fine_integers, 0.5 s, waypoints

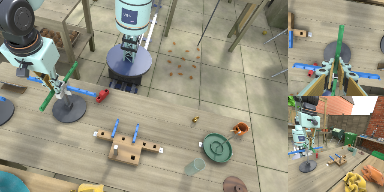R 1028 -93 1061, -11 -1 -99, 0 -100 1, 11. Base. Camera 1386 271 1679, -56 -1 -83, -20 97 12
102794,-9276,106093,31247,20,-1649,1066,0,0,0

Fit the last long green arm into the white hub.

102844,-10218,104653,31187,-123,-1563,0,-1,-12,4
